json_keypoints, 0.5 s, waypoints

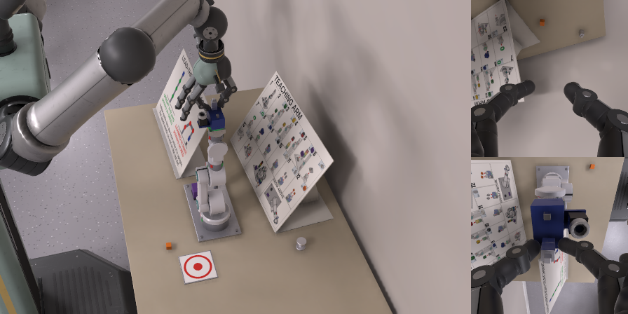R 520 -106 451, 3 0 -100, -100 -4 -3, 18, tips 0 -19 144, 23 84 142, 0 17 146, -23 85 142. L 659 369 324, 46 -27 -85, 50 87 0, 30, tips 0 25 145, 23 -101 131, 0 -23 146, -23 -102 129. Base. Camera 214 -1231 1432, 22 67 -71, 96 -28 3
{"right": {"points": [516.3, -106.7, 571.3, 539.5, -105.8, 452.0, 501.4, -107.2, 450.7], "thumb": [0.0, -19.0, 143.6], "index": [23.0, 83.7, 141.9], "middle": [0.0, 16.9, 145.9], "ring": [-23.0, 84.7, 142.1]}, "left": {"points": [603.5, 401.1, 426.0, 671.3, 390.8, 324.4, 646.2, 347.5, 324.3], "thumb": [0.0, 24.8, 144.9], "index": [23.0, -101.0, 130.7], "middle": [0.0, -23.0, 146.5], "ring": [-23.0, -102.3, 129.4]}, "base": [0.0, 0.0, 0.000]}

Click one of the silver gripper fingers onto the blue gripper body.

{"right": {"points": [515.7, -105.5, 580.6, 540.5, -104.6, 461.4, 499.2, -106.1, 460.0], "thumb": [0.0, -20.0, 144.6], "index": [23.0, 101.5, 130.5], "middle": [0.0, 18.8, 147.0], "ring": [-23.0, 103.5, 128.5]}, "left": {"points": [603.7, 401.2, 425.7, 671.7, 391.2, 324.1, 646.3, 347.3, 324.1], "thumb": [0.0, 24.8, 145.1], "index": [23.0, -102.8, 128.9], "middle": [0.0, -23.4, 146.5], "ring": [-23.0, -102.2, 129.4]}}
